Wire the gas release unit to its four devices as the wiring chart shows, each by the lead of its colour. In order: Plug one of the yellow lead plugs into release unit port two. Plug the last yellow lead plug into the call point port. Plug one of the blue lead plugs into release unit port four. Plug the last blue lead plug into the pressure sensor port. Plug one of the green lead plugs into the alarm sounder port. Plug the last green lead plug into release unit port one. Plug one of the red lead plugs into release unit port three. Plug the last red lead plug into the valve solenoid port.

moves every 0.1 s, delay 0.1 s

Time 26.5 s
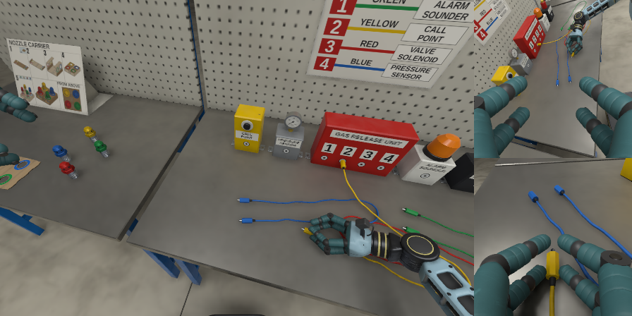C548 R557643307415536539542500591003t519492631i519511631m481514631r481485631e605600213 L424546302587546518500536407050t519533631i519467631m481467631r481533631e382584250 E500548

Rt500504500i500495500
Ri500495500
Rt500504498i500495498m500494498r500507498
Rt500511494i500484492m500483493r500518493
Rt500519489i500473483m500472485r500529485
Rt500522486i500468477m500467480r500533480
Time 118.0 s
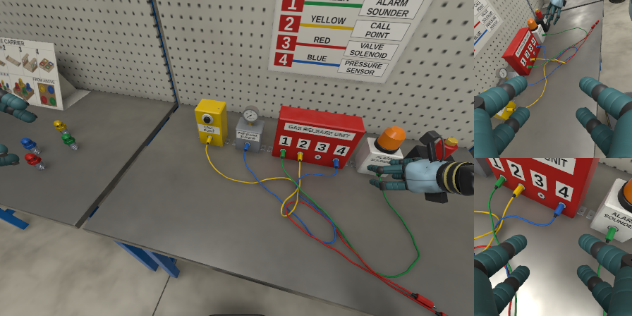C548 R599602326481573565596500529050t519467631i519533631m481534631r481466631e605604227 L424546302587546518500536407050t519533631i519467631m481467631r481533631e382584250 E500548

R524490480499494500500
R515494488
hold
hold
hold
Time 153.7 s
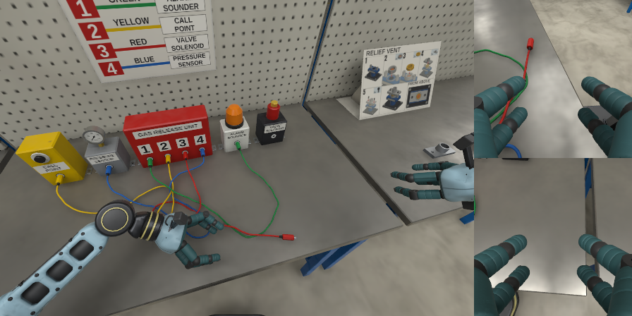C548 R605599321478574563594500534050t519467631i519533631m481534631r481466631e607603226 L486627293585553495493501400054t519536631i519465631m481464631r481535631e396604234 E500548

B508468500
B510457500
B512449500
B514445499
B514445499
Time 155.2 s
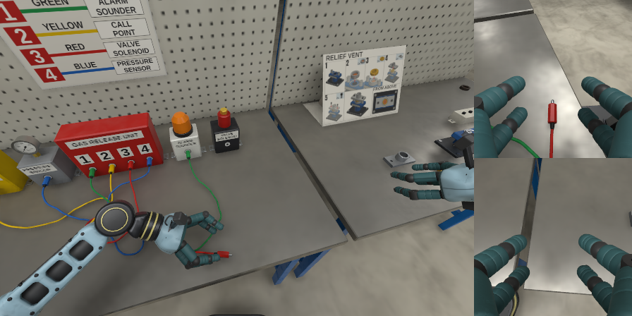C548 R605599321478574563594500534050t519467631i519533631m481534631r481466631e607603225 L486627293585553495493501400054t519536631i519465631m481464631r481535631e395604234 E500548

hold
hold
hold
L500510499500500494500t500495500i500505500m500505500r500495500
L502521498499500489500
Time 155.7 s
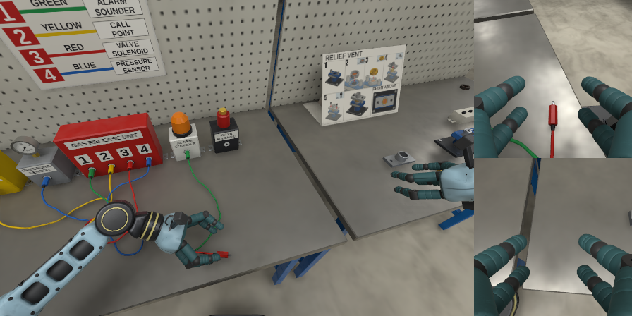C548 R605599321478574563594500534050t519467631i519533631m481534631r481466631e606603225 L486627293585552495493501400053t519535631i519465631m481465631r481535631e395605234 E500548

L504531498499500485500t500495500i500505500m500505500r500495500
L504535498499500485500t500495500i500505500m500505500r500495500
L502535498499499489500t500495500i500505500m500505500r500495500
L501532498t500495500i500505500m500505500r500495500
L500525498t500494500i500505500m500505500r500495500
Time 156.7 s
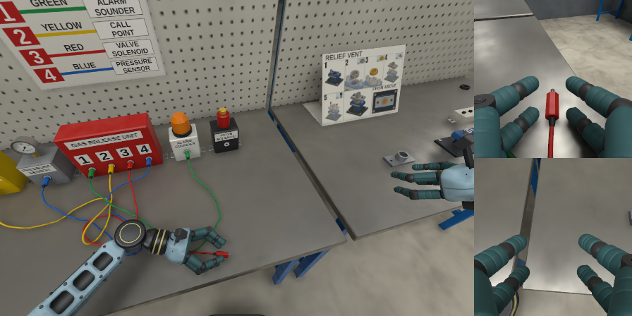C548 R605600321478574563594500534050t519467631i519533631m481534631r481466631e606603225 L488644293593536494494500400023t519519631i519479631m481478631r481522631e402610229 E500548

Lt500494500i500505500m500505500r500495500
L499500499t500494500i500505500m500505500r500495500
Lt500494500i500505500m500505500r500495500
Lt500494500i500505500m500505500r500495500
Lt500494500i500505500m500505500r500495500
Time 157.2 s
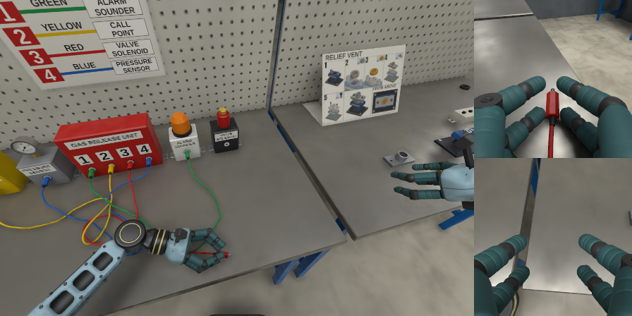C548 R605600321477574563594500534050t519467631i519533631m481534631r481466631e606603225 L487644293593536494494500400008t519510631i519486631m481485631r481515631e402610229 E500548

Lt500495500i500505500m500501500r500501500
Li500505500r500501500
L500500499i500505500
Li500506500
Lt500493497i500509496m500510496r500490496
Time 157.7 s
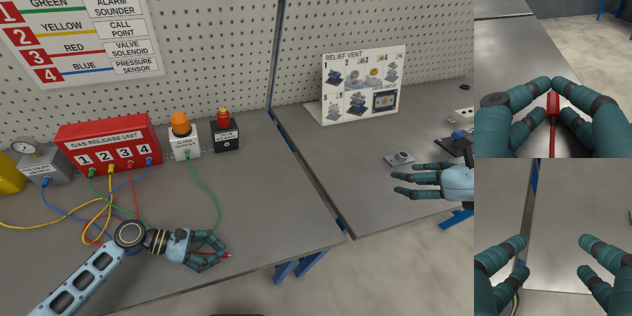C548 R605600321477574563594500534050t519467631i519533631m481534631r481466631e606603225 L487644293593536494494500400000t519505632i519491632m481485632r481515631e402610229 E500548

Lt500486492i500519489m500522490r500478490
Lt500478487i500529480m500532482r500468482
Lt500478486i500531478m500533480r500467480
L500500499
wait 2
L500492499500498500500
L500483501500495501500
L500471506499490503500
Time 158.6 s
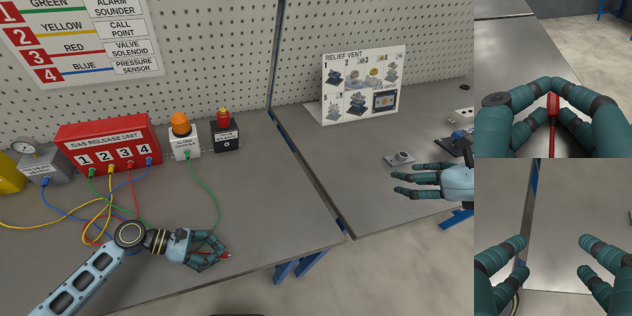C548 R605600321478574563594500534050t519467631i519533631m481534631r481466631e606603225 L488643293593536495495500400000t519503630i519493631m481488631r481512631e402610228 E500548

L501463512498485505500
L502463522497482508500
L502468532496480510500
L503474540494479512500
L503479544493479513500
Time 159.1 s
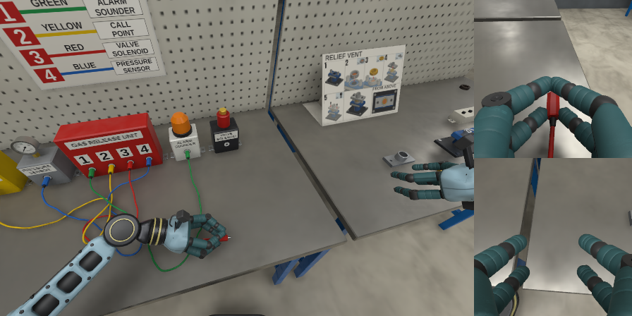C548 R605600321478574563594500534050t519467631i519533631m481534631r481466631e606603225 L488630303587548514519496402000t519503630i519493631m481488631r481512631e399608231 E500548

L503480546493479514500
L503481546493479514500
L503481547494478514500e526511544
L503482547494477514500
L503484546495477513500
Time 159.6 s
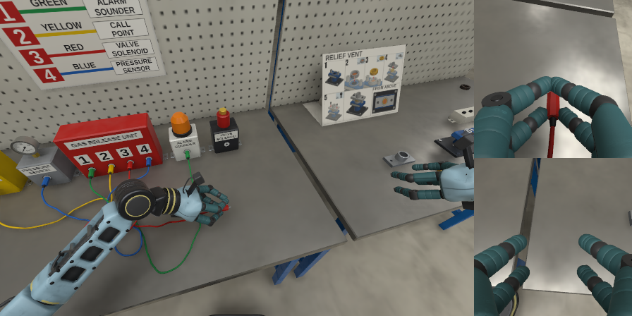C549 R605600321478574563594500533050t519467631i519533631m481534631r481466631e606603225 L489624322569565531546493412000t519503630i519493631m481488631r481512631e406611247 E500548

L504485545495476512500
L504488544497476511500
L505490542498475510500
L505493540500475508500
L505496537502474506500
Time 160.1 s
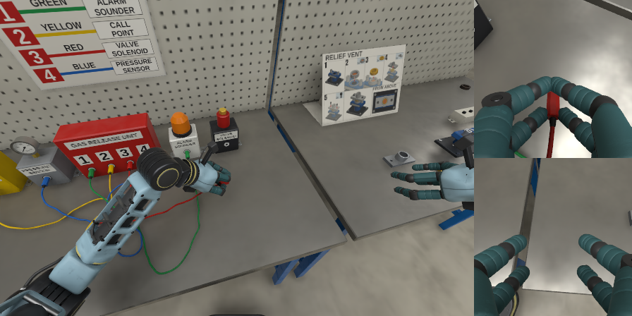C549 R605600321478574563594500533050t519467631i519533631m481534631r481466631e605603225 L491620338549575545570497429000t519503630i519493631m481488631r481512631e416612261 E500548

L506499534505474505500
L506501531507475503500
L506504527508475502500
L506507525510476500500
L507509521511476499500
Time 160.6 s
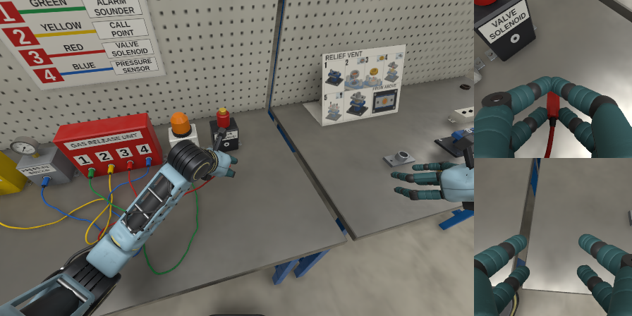C549 R605600321478574563594500533050t519467631i519533631m481534631r481466631e605603225 L492620353524573564592505460000t519503630i519493631m481488631r481512631e430612268 E500548

L507512519513477498500
L507513517514478498500e523506494
L507514515514478497500e523505494
L507515514514478497500e524503495
L507515514515478497500
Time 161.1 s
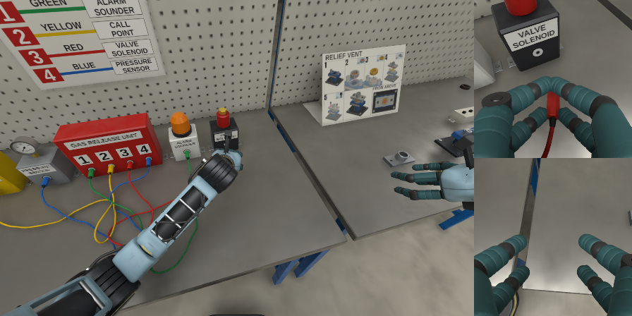C549 R604600321478574563594500533050t519467631i519533631m481534631r481466631e605603225 L495624360506561579599506488000t519503630i519493631m481488631r481512631e438614267 E500548

L507516515515478497500
L507516515515479497500
L506517515514481498500
L504518515513485499500
L501519514511489500500
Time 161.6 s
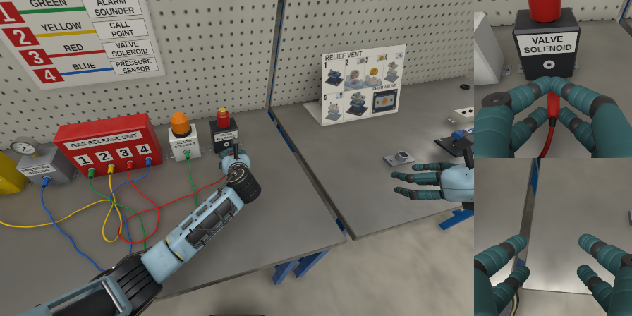C549 R604600321478574563594500533050t519467631i519533631m481534631r481466631e605603225 L496630368481543588598501520000t519503630i519493631m481488631r481512631e451613267 E500548

L500517512509494500500
L499513507
hold
hold
hold
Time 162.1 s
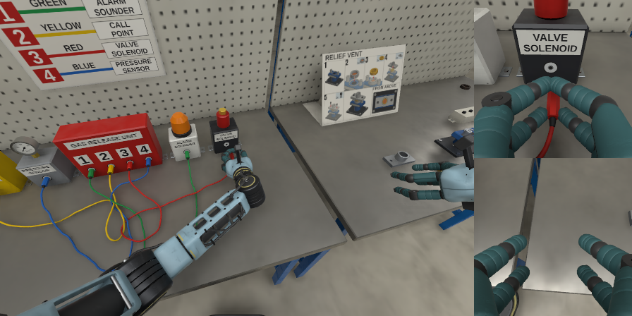C549 R604600321478574563594500534050t519467631i519533631m481534631r481466631e605604225 L497634372477536590597499525000t519503630i519493631m481488631r481512631e454612269 E500548

hold
L496500508497498499500
L492501516495497499500
L490500522494497499500
L490500522495498499500
L492500518
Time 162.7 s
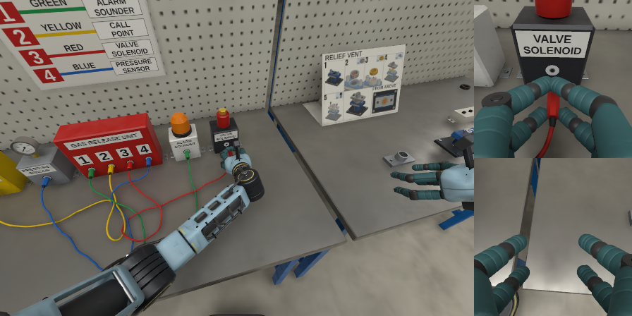C549 R604600321478574563594500533050t519467631i519533631m481534631r481466631e605604225 L495635376475539588596500527000t519503630i519493631m481488631r481512631e456609271 E500548

L495499512498499499500
L497499507
L498499505
L497499504
L497499504
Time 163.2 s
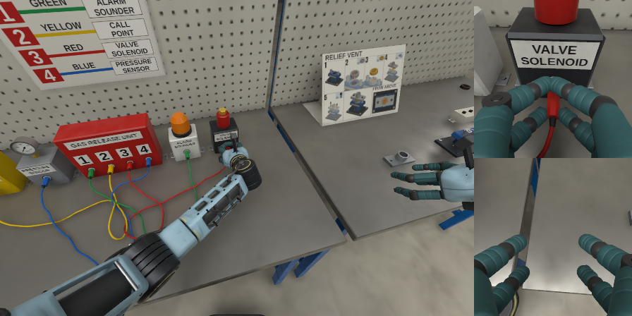C549 R604600321477574563594500534050t519467631i519533631m481534631r481466631e605604225 L493635381474542587596500529000t519503630i519493631m481488631r481512631e458606275 E500548

L497499504501500500500
L498499504503500501500
L498499503504500501500
L499499502504500501500
L498500502
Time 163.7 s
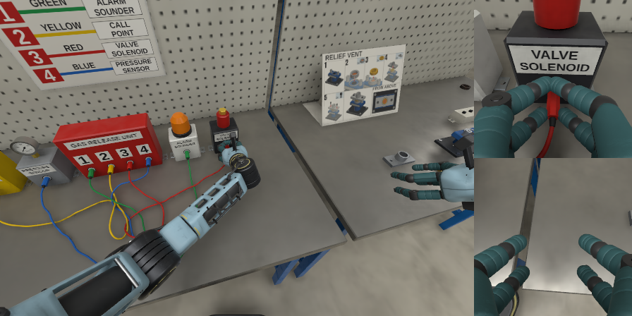C549 R604600321477574563594500534050t519467631i519533631m481534631r481466631e605604225 L493635383474540588596500529000t519503630i519493631m481488631r481512630e458605276 E500548

L498500503
hold
hold
hold
hold
hold
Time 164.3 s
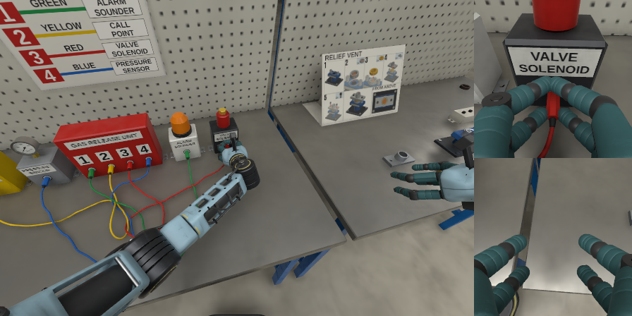C548 R604600321477574563594500534050t519467631i519533631m481534631r481466631e605604225 L492635384474539588596500529000t519503630i519493631m481488631r481512630e458605277 E500548

L498499503
L497499505
hold
L497499505501500500500
hold
L497499505
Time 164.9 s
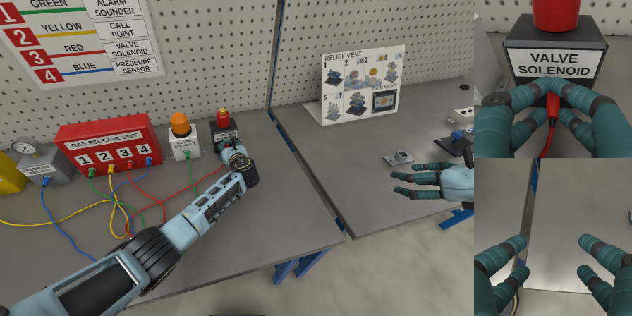C548 R604600321477574563594500534050t519467631i519533631m481534631r481466631e605604226 L492635385473539588596500529000t519503630i519493631m481488631r481512630e458604278 E500548

L497499506
hold
L497499506
hold
L497499505
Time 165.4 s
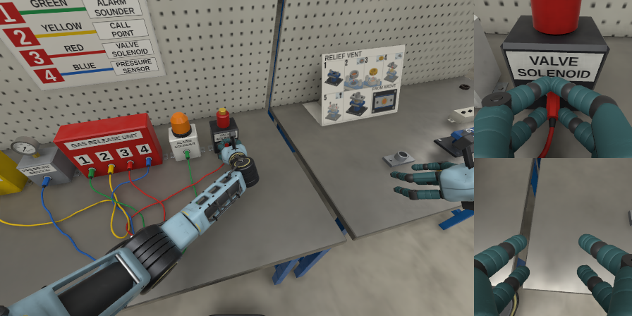C548 R604600321477574563594500534050t519467631i519533631m481534631r481466631e605603226 L492635386474539588596500529000t519503630i519493631m481488631r481512630e458604278 E500548

hold
L497500505
L497500506
hold
L496500507
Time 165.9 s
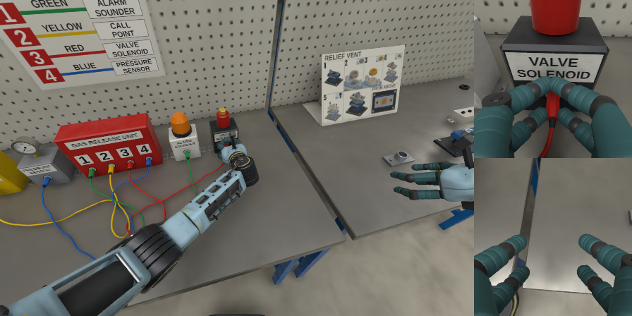C548 R604600321477574564594500534050t519467631i519533631m481534631r481466631e605604226 L492635387474539588596500529000t519503630i519493631m481488631r481512630e459603279 E500548

hold
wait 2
L499501499500500500500
L499500497501500500500
L499500497
L499500497
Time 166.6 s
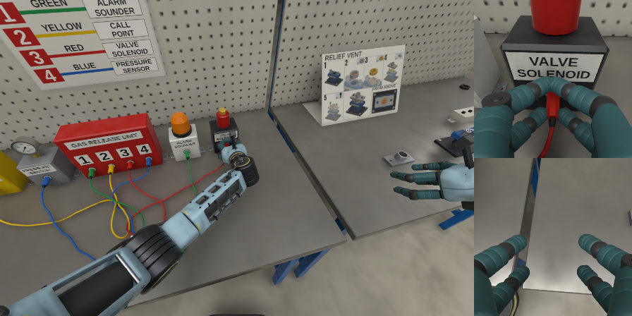C548 R604600321477574563594500534050t519467631i519533631m481534631r481466631e605603225 L492635386474539588596500529000t519503630i519493631m481488631r481512630e459604278 E500548

hold
hold
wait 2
L499499499t500484489i500526482m500529483r500472484
Lt500502498i500507494m500511494r500490495
L499498499t500520501i500483500m500488500r500513500
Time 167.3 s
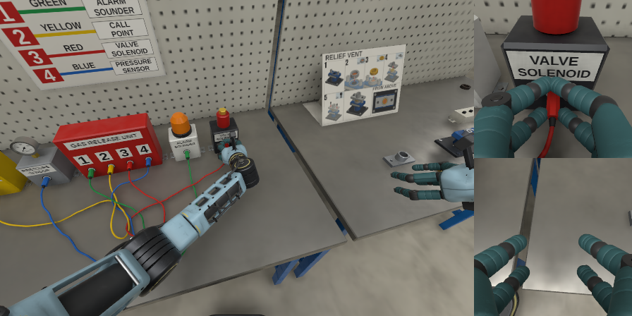C549 R604600321477574563594500534050t519467631i519533631m481534631r481466631e605603225 L492635385474538589596500529000t519503630i519493631m481488631r481512630e458604277 E500548

L499496498t500526502i500473501m500479501r500521501
L500492495499500500500t500524502m500477500r500524501
L501485491498500499500t500516500m500484500r500515501
L503474483496500499500m500494500r500506500
L505463475494500498500
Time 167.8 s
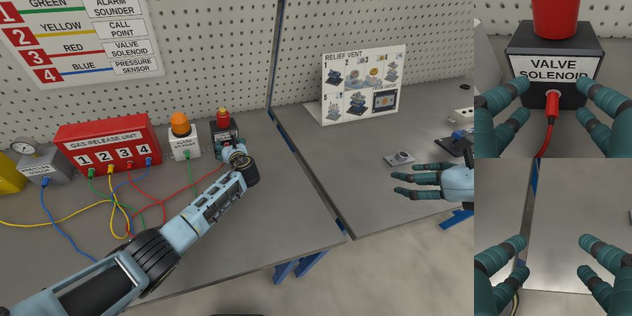C549 R604600321477574563594500534050t519467631i519533631m481534631r481466631e605604225 L492632384474540588596500528047t519531631i519468631m481466631r481534631e458605277 E500548

L507453467493500498500m500501500
L509447461492499498500e502506491
L510444457492499498500e500501498
L511445455492499498500e502498502
L510450458493500498500e506496503
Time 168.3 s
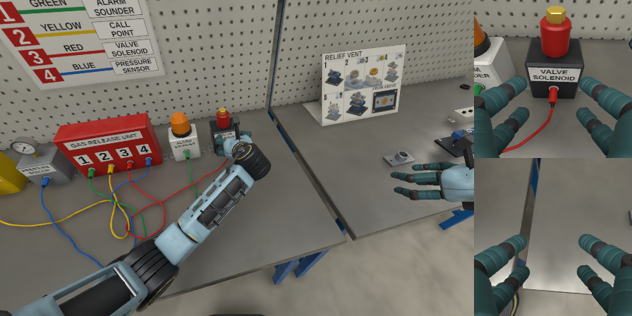C549 R604600321477574563594500534050t519467631i519533631m481534631r481466631e605603225 L497612368475549583596500528050t519534631i519467631m481466631r481534631e457608273 E500548

L508457463493500498500e506494506
L506467471e504492508
L504476479496499499500e502492510
L502486488
hold
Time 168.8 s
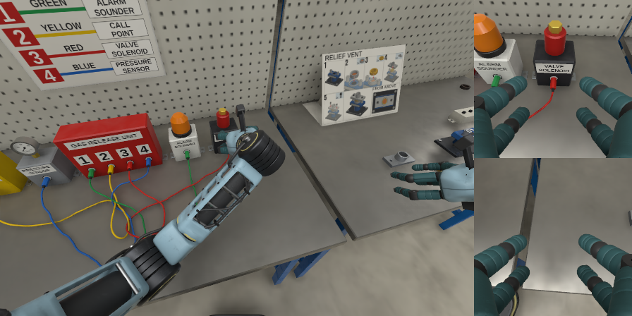C549 R604600321477574563594500534050t519467631i519533631m481534631r481466631e605604225 L499599358477555580596500528050t519534631i519467631m481467631r481534631e458606275 E500548

L500497497
hold
hold
hold
hold
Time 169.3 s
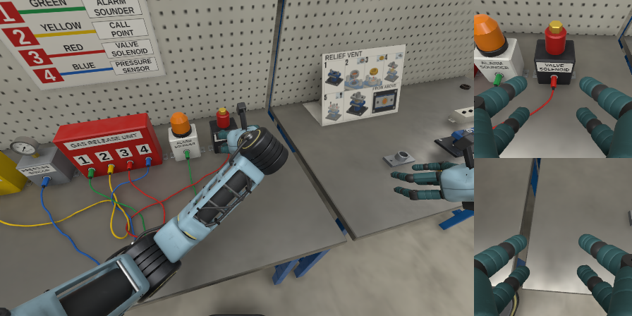C549 R604600321477574563594500534050t519467631i519533631m481534631r481466631e605603225 L500598357476556579596500529050t519534631i519467631m481467631r481534631e458606275 E500548

hold
L498499499
hold
hold
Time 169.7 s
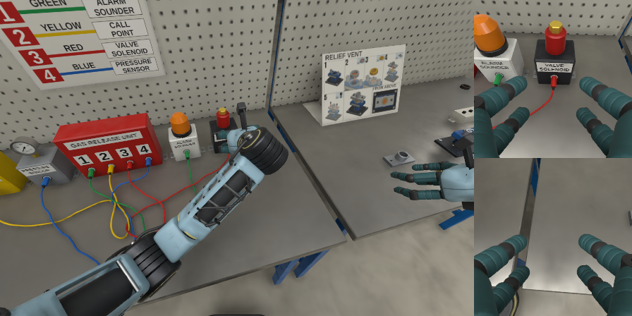C549 R604600321477574563594500534050t519467631i519533631m481534631r481466631e605603225 L499598357476556579596500529050t519534631i519467631m481467631r481534631e458606275 E500548

hold
hold
hold
hold
hold
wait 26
done
